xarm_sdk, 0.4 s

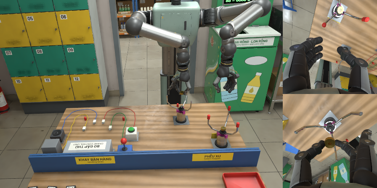R 427 45 219, -1 1 -100, -58 -82 0, 20, tips 0 -20 144, 23 84 143, 0 18 146, -23 79 145. L 539 261 302, 1 0 -100, 41 -91 0, 36, tips 0 28 145, 23 -26 147, 0 -26 146, -23 -26 146. Base. Camera 1760 -17 996, -85 -12 -51, -11 99 -5
right.set_servo_cartesian([427.2, 45.2, 219.5, -179.8, 0.6, -35.4])
right.set_gripper_position(138)
right.move_thumb(0.0, -20.1, 144.2)
right.move_index(23.0, 84.1, 143.0)
right.move_middle(0.0, 18.0, 145.9)
right.move_ring(-23.0, 78.7, 145.0)
left.set_servo_cartesian([538.9, 261.4, 302.5, 179.8, -0.3, 24.0])
left.set_gripper_position(241)
left.move_thumb(0.0, 27.6, 144.7)
left.move_index(23.0, -26.1, 147.0)
left.move_middle(0.0, -25.8, 146.2)
left.move_ring(-23.0, -25.8, 146.2)
base.move(0.0, 0.0, 0.0)

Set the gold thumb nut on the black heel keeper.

right.set_servo_cartesian([425.8, 44.7, 153.4, -180.0, 0.2, -34.3])
right.set_gripper_position(38)
right.move_thumb(0.0, -4.4, 138.0)
right.move_index(23.0, 89.3, 139.5)
right.move_middle(0.0, -6.1, 135.5)
right.move_ring(-23.0, 78.5, 145.1)
left.set_servo_cartesian([540.0, 258.6, 303.0, 179.9, -0.3, 24.0])
left.set_gripper_position(245)
left.move_thumb(0.0, 28.1, 144.8)
left.move_index(23.0, -26.0, 147.5)
left.move_middle(0.0, -26.1, 146.2)
left.move_ring(-23.0, -26.1, 146.3)
